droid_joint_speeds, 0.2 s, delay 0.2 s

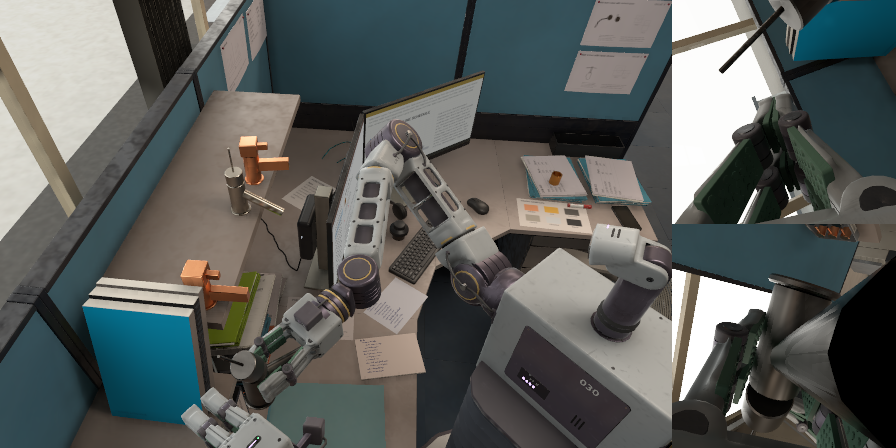R joints 11 118 11 134 -137 35 -94, 584 -285 139, 98 13 -11, -13 99 -1, 41. L joints 118 3 -92 46 -25 46 -134, 682 -234 238, 20 -94 -27, -5 27 -96, 0. Torso joints 485. Camera 708 81 837, -43 -56 -71, -79 61 -1

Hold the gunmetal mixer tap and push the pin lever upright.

[-0.06, -0.01, 0.04, -0.01, 0.01, -0.03, -0.04, 0.72, 0.00, 0.01, -0.01, 0.05, 0.00, -0.07, 0.02, 1.00, 0.008]
